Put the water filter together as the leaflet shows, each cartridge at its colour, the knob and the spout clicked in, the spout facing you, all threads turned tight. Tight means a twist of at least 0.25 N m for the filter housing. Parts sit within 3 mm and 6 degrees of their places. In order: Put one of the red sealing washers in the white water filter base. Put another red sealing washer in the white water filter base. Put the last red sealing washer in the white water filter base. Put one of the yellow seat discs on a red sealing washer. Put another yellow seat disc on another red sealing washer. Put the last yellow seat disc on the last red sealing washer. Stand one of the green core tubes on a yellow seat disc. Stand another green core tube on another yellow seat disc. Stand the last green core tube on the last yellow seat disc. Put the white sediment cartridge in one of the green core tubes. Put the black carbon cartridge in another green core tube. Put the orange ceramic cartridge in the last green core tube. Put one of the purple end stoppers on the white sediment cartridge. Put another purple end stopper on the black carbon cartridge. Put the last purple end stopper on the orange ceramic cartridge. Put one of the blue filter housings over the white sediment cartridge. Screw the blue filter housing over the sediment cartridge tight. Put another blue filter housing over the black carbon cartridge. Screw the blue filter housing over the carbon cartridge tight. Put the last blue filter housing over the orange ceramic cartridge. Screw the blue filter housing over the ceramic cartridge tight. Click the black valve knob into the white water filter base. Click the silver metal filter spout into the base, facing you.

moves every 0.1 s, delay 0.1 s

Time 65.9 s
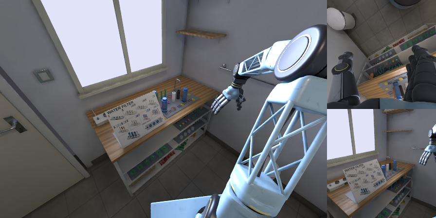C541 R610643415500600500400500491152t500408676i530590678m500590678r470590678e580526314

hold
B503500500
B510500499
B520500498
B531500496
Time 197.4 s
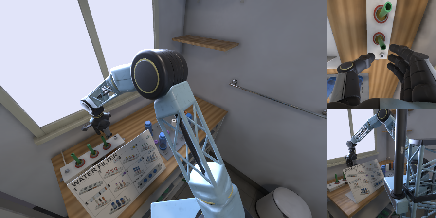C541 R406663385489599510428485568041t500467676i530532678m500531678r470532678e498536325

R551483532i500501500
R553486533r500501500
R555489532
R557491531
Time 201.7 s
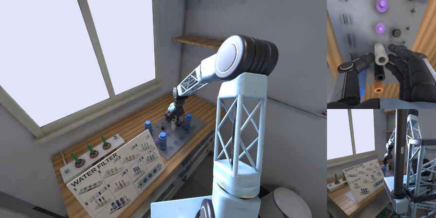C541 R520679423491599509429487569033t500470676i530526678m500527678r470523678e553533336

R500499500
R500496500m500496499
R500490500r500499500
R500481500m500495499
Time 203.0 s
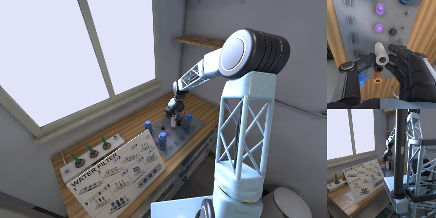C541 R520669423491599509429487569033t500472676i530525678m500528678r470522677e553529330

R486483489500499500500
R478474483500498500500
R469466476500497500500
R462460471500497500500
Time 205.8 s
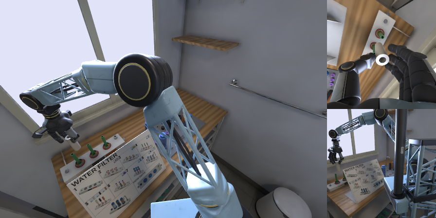C540 R370639353488599506408487537032t500472676i530525678m500528678r470522677e486538319

R490503499
R497501499
hold
hold
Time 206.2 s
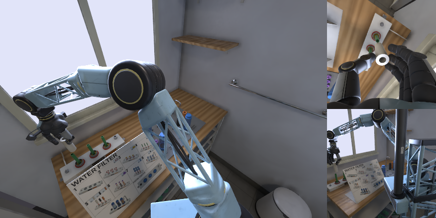C541 R365641352488599506408486536032t500472676i530525678m500528678r470522677e482543321

hold
R500503491
R498506483
R498507483
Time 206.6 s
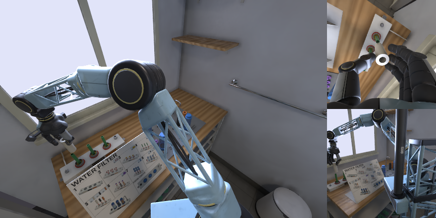C541 R365642349487599505408486536032t500472676i530525678m500528678r470522677e481542320

R499506491
R501506499
R501507502
R501506503
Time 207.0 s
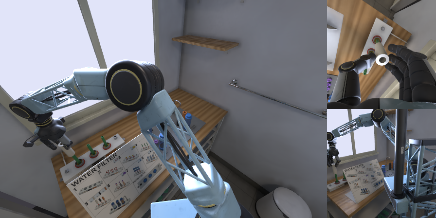C541 R364645347487599506408486536032t500472676i530525678m500528678r470522677e481542319

R501506503
R500505501
R500506500
hold
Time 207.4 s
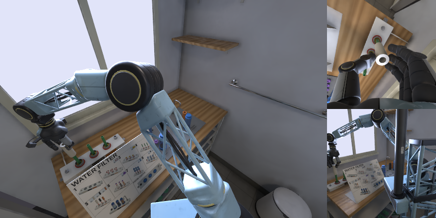C541 R364647348487599506408486536032t500472676i530525678m500528678r470522677e480543320

hold
hold
hold
hold
hold
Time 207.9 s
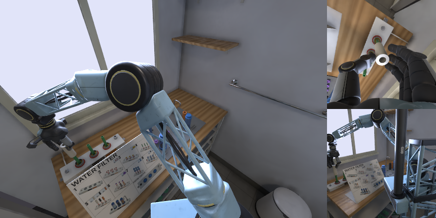C541 R364648348487599506408486536032t500472676i530525678m500528678r470522677e480543320

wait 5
R500506500
R500514500
R500525500
R500532499
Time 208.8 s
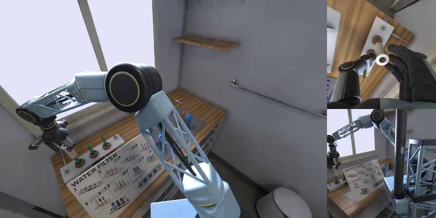C541 R364653348487599506408486536032t500472676i530525678m500528678r470522677e479544321

R501536498
R501534499
R501529500
R501524500
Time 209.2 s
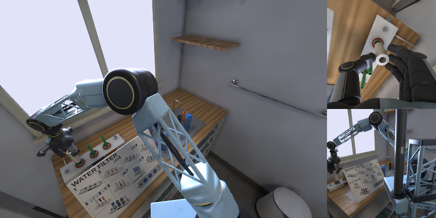C541 R365665347487599505408486536032t500472676i530525678m500528678r470522677e476548323

R500516499
R500509499
hold
hold
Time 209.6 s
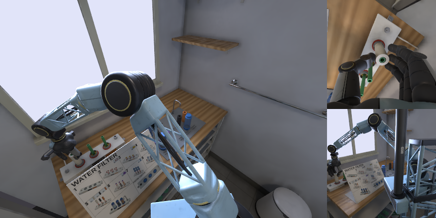C541 R364671347487599506408486536032t500472676i530525678m500528678r470522677e474550324

hold
Rt500502499m500496499
Rt500501500m500499500
Rt500499500m500501500
Ri500501500r500501500
Rt500499500i500502500m500501500r500502500
Rt500499500m500501500
Rt500497500i500504500m500503500r500504500
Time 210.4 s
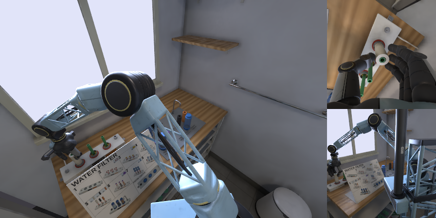C541 R364671347487599506408486536036t500471676i530526678m500530679r470523678e474550324

Rt500493500i500507500m500506500r500509500
Rm500504499r500509500
hold
Rt500498500
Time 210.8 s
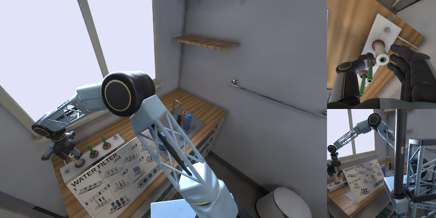C541 R364671347487599506408486536045t500465676i530532678m500534678r470531678e474550324

hold
hold
R500495501
R502489501m500499500
R508481504500499500500
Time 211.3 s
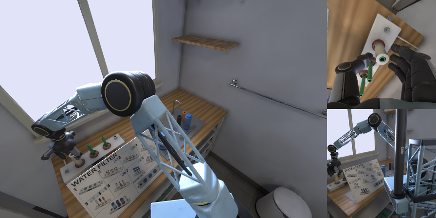C541 R364670347487599506408486536047t500464676i530533678m500534678r470533678e474550323

R516476508
R528473516500497500500
R540474521500496500500e538478507
R551478528500495500500
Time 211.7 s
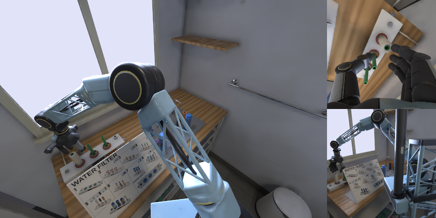C541 R373661352487599506407486533046t500464676i530533678m500533678r470533678e481544323

R557482531500495500500
R559487532499494500500
R559489532499494500500
R561493534499494499500
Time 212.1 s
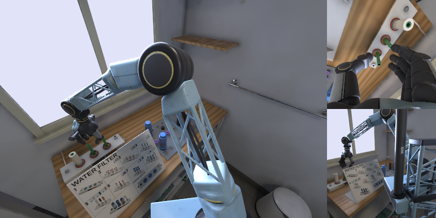C540 R395654363486599505405485526046t500464676i530533678m500533678r470533678e500535325

R561495533500494499500
R560497533500495499500
R560498533500495499500
R561500533499494499500
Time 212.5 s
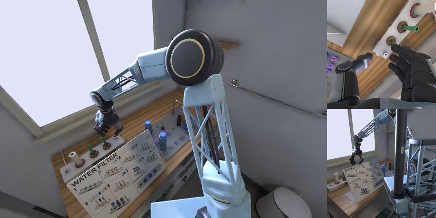C541 R420652376486599504403485518046t500464676i530533678m500533678r470533678e517529326

R561500533499494499500
R561500533500494499500e537498505
R560499533500495500500
R561500533500494500500
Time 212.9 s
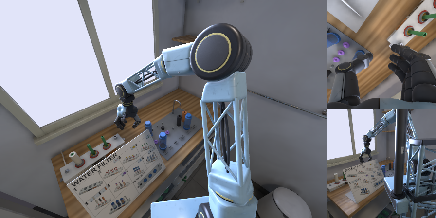C541 R448652391486599502401486509046t500464676i530533678m500533678r470533678e536527327

R561500533500494499500
R560501532500494499500
R560501533500495499500
R561501534500495499500
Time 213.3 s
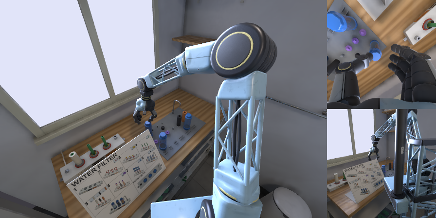C541 R473653404486599501401486501046t500464676i530533678m500533678r470533678e549527328

R561502533500495499500
R560505533500494500500
R560508532500494500500
R559512532500495499500
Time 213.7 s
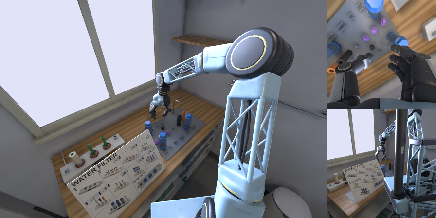C541 R495654415486599500401486493046t500464676i530533678m500533678r470533678e558530331

R558516531500495499500
R556520531500495499500e530521518
R554523530500495500500
R546524525500496500500
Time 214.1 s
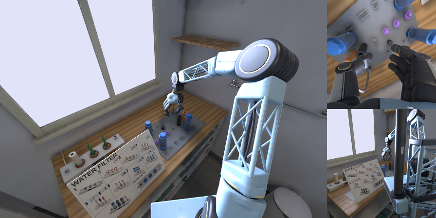C541 R518660428487599498402486486046t500464676i530533678m500533678r470533678e570537337

R537523520501496499500
R524518512
R513512507
R505506503500500500500
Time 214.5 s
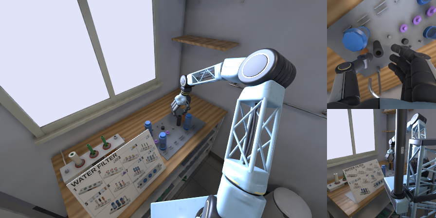C541 R532669435487599498403487482046t500464676i530533678m500533678r470533678e579545343

hold
hold
R500499499
hold
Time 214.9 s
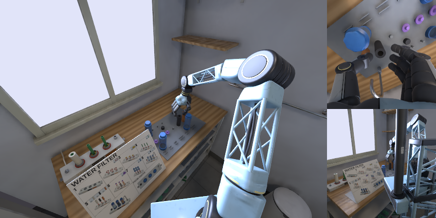C541 R533670435487599497403487481046t500464676i530533678m500533678r470533678e580546344

hold
R500506500
R500512500
R500520500
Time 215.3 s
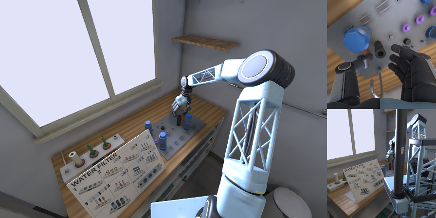C540 R533671435487599498403487482046t500464676i530533678m500533678r470533678e580546344

R499523500
R499519500
R500511500
hold
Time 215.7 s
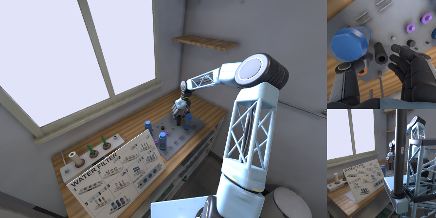C541 R532679435487599497403486482046t500464676i530533678m500533678r470533678e580549347

hold
R500500500
hold
Rt500502499i500499500m500499500r500499500
Rt500506499i500495500m500495500r500496500
R500500500t500509500i500492500m500492500r500492500
Rt500506500i500494500m500495500r500495500
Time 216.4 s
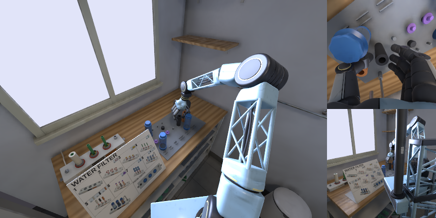C541 R533680435487599498403487482043t500466676i530532678m500532678r470532678e580550347

Rt500503500i500499500m500499500r500499500
Ri500500501m500499500r500500501
Ri500497500m500500501r500497500
Ri500495500r500496500
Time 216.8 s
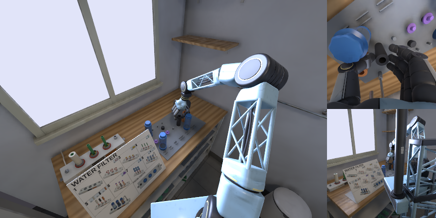C541 R533680435487599498403487482033t500471676i530528678m500528678r470528678e580550347

Rt500501500i500499500m500499500r500499500
Rt500505499i500499500m500497499r500499500
hold
R500498500
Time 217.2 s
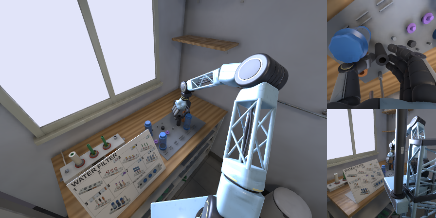C541 R533680435487599498403487482032t500472676i530525678m500527678r470525678e580550347

R500494500i500499499m500497499
R500485500m500496499
R500477500r500499500
R500475500
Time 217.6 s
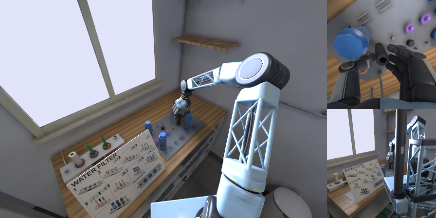C541 R533676435487599498403487482031t500473675i530523677m500527678r470525678e580548346

R500480500
R500489500
hold
hold
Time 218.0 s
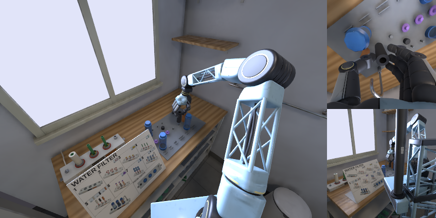C541 R533669435487599498403487482031t500473675i530523677m500527678r470524678e579545343

hold
R495494498
R489487495500499500500
R480476491500498500500
